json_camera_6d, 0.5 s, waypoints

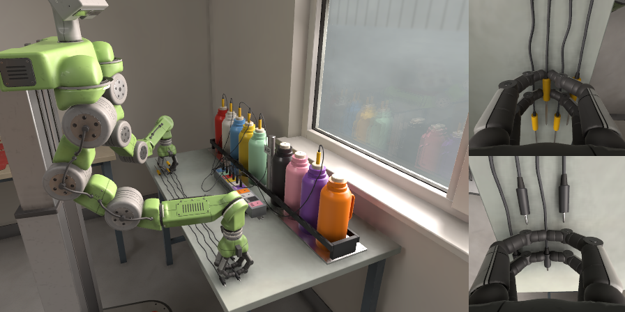R -3 382 1128, 1 92 39, 91 -17 37, 0, tips 19 -6 129, 18 5 129, -18 10 128, -18 -10 128. L -344 76 1807, 1 92 40, -91 17 -37, 2, tips 19 8 146, 18 -10 146, -18 -12 146, -18 12 146. Base. Camera 791, -1 -92 -39
{"right": {"position": [-0.003, 0.382, 1.128], "rotation": [-0.406, -0.352, 0.844, 0.914, -0.171, 0.368], "gripper": 0.000, "thumb": [0.019, -0.006, 0.129], "index": [0.018, 0.005, 0.129], "middle": [-0.018, 0.010, 0.128], "ring": [-0.018, -0.010, 0.128]}, "left": {"position": [-0.344, 0.076, 1.807], "rotation": [0.411, 0.357, -0.839, -0.912, 0.172, -0.373], "gripper": 0.002, "thumb": [0.019, 0.008, 0.146], "index": [0.018, -0.010, 0.146], "middle": [-0.018, -0.012, 0.146], "ring": [-0.018, 0.012, 0.146]}, "base": [0.000, 0.000, 0.000]}

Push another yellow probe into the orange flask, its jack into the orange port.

{"right": {"position": [0.014, 0.337, 1.115], "rotation": [-0.346, -0.441, 0.828, 0.937, -0.202, 0.284], "gripper": 0.000, "thumb": [0.019, 0.014, 0.113], "index": [0.018, -0.024, 0.103], "middle": [-0.018, -0.018, 0.105], "ring": [-0.018, 0.018, 0.105]}, "left": {"position": [-0.321, 0.035, 1.772], "rotation": [0.432, 0.276, -0.859, -0.900, 0.200, -0.388], "gripper": 0.000, "thumb": [0.019, 0.001, 0.144], "index": [0.018, -0.001, 0.142], "middle": [-0.018, -0.003, 0.143], "ring": [-0.018, 0.003, 0.142]}, "base": [0.000, 0.000, 0.000]}
